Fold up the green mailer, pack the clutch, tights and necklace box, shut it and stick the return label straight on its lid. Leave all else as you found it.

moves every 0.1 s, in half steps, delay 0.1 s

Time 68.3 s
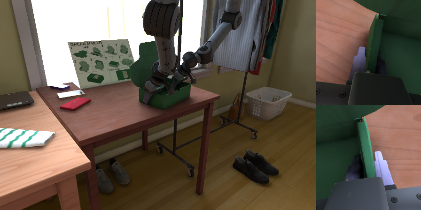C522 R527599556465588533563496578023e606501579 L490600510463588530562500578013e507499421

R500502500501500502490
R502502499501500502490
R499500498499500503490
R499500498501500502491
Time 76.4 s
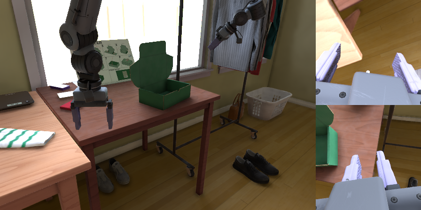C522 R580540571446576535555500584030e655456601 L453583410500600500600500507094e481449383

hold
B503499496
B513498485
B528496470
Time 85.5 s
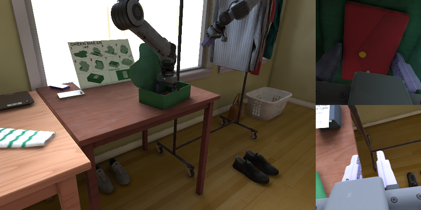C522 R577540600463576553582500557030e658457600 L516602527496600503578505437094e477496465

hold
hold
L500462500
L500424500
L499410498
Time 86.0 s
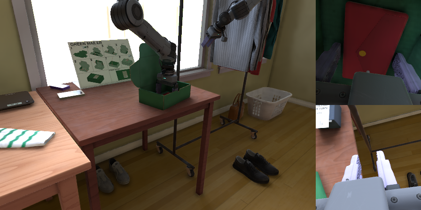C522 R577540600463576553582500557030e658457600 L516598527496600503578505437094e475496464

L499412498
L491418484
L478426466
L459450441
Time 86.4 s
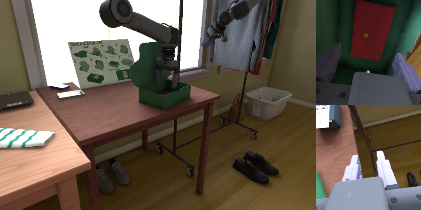C522 R577540601463576553582500557030e658457600 L515579526496600503578505437094e465494464

L443476422
L437490412
L435494413
L438494413e430414460
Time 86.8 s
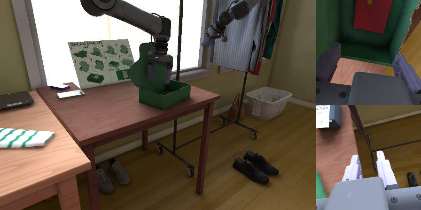C522 R577540600463577553582500557030e658457600 L504572510496600503578505437094e451482454

L438494413e429416474
L436494414e434416483
L434494418e439418494
L425496430500502500500
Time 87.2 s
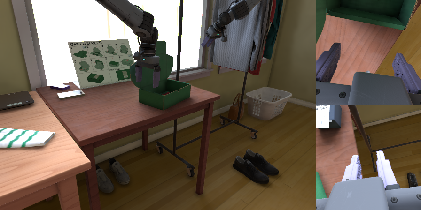C522 R577540600463576553582500557030e658457600 L490570491496600503578505437094e437463447

L412500445
L401504472500504500500
L393508502499508498500
L394512532499508498500
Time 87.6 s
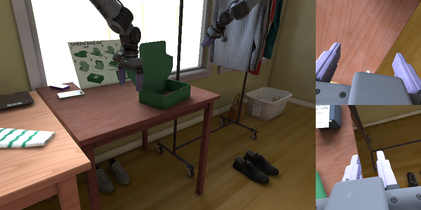C522 R577540600463576553582500557030e658457600 L472570479496600503576505436094e424447449

L397512551499508498500
L403512559499510498500
L405514563497510499500
L406514562497508499500
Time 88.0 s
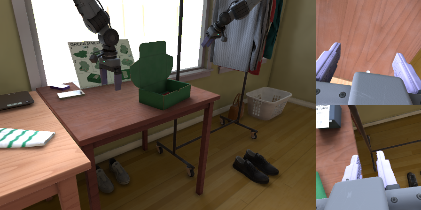C522 R577540600463576553582500557030e658457600 L449573489497600503572504431094e417440455

L406514562499508498500
L404514561499510498500
L405512563499510498500
L405512563497508499500
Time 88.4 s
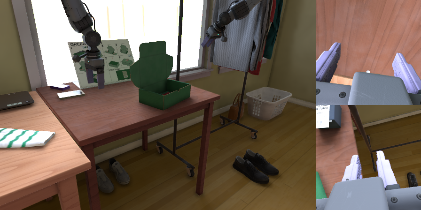C522 R577540600463576553582500557030e658457600 L428576502498600502567503426094e416444458

L405514563498508501500
L405514563500510500500
L405514560499510498500
L405512563497508499500
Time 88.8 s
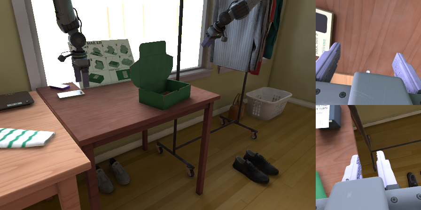C522 R577540600463576553582500557030e658457600 L406579516499600501562502422094e415454465

L406512564498508501500
L405514563500508500500
L412514556500508500500
L446506534498506501500
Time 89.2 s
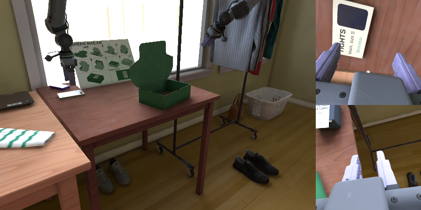C522 R577540600463576553582500557030e658457600 L385582530500600501557500418094e415465481

L480502509
hold
hold
hold
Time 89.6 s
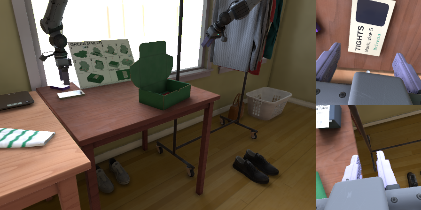C522 R577540600463576553582500557030e658457600 L378583534500600500554500416094e414468489

hold
hold
L501500497
hold
hold
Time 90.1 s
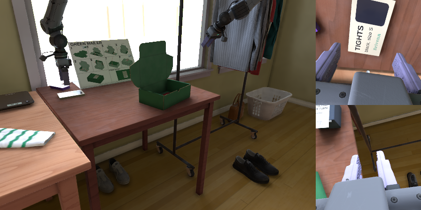C522 R577540600463576553582500557030e658457600 L378583534500600500555500416094e414467488

hold
L508528509
L515554517
L519562521
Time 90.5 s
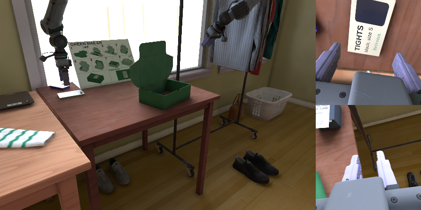C522 R577540600463576553582500557030e658457600 L379585534500600500555500416094e415469490

L513556514
L507544508
L503534505
L501530502
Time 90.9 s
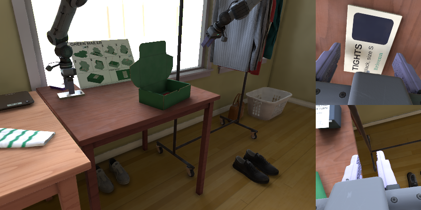C522 R577540600463576553582500557030e658457600 L382597538500600500555500416094e419476499

L499528498
L500518500
hold
hold
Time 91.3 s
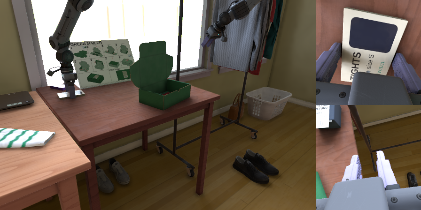C522 R577540600463576553582500557030e658457600 L382603538500600500555500416094e422479505

hold
L500500500500500500496
hold
hold
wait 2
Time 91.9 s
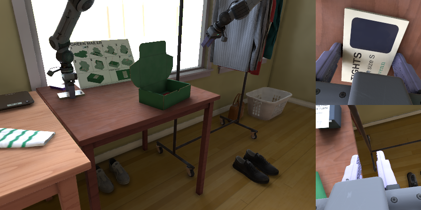C522 R577540600463576553582500557030e658457600 L382603538500600500555500416090e422479505

L500500500500500500496
hold
L500500500500500500496
hold
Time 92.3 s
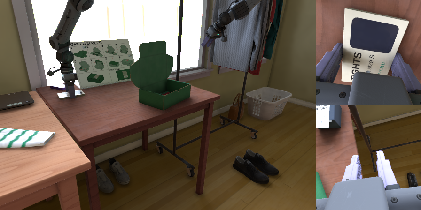C522 R577540600463576553582500557030e658457600 L382603538500600500555500416083e422479505

L500500500500500500496
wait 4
L500474500
L500446500
L498420497
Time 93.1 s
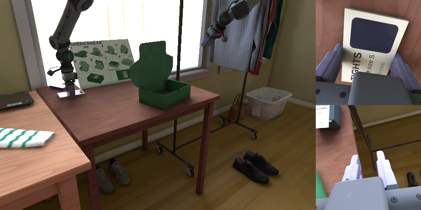C522 R577540601463576553582500557030e658457600 L382601538500600500555500416083e421478503

L502408496
L513406490
L527412482502498499500
L551434464502494499500e485440427
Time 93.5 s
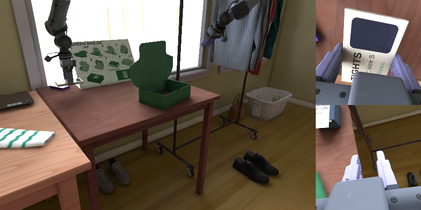C522 R577540600463576553582500557030e658457600 L383582537499600500555500416083e414468487

L572458449500492500500
L586478441500492500500
L589492439502492499500
L588498437502492499500
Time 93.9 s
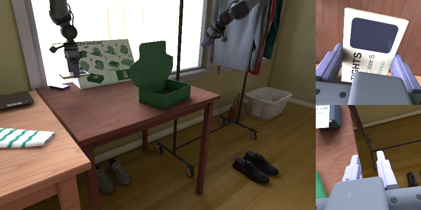C522 R577540600463576553582500557030e658457600 L397571527498600500559501419083e413455471

L588498437502492499500
L588498440502492499500
L588498440500492500500
L587498438501492502500
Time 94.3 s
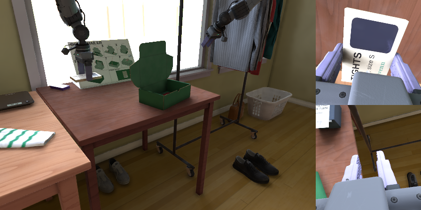C522 R577540600463576553582500557030e658457600 L416571513499600501564502423083e414445462

L587498438503492501500
L587498438502492499500
L587498438500492500500
L588498437501492502500
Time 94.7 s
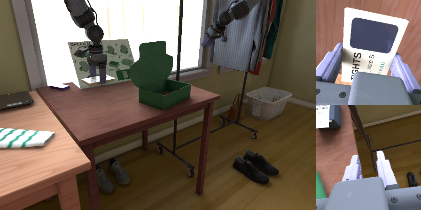C522 R577540600463576553582500557030e658457600 L436570500498600502569503427083e415439457

L588498437501492502500
L588496440503492501500
L588498444503492501500
L594500455501492502500
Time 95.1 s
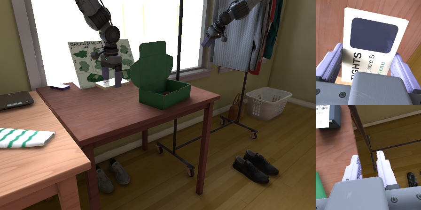C522 R577540600463576553582500557030e658457600 L455570486497600503573504432083e418439454

L599500472501492502500
L600500502500494500500
L594502531500496500500
L584504557501496502500
